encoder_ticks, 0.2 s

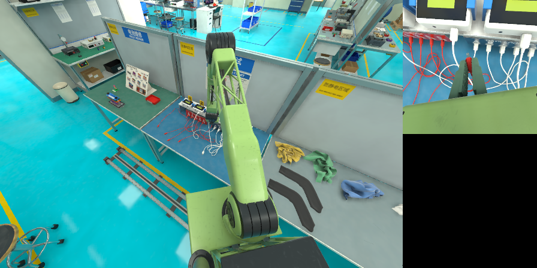R joints 2 62 119 20 -30 1, 838 -69 168, 46 -19 -87, -39 -92 -1, 10. Torso joints 974. Base. Head -10 52. Camera 14 182 1088, 61 -11 -79, -17 -99 0
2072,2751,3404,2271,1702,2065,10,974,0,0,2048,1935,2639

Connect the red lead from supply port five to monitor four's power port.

2084,2757,3398,2406,1700,2059,0,973,0,0,2048,1935,2639
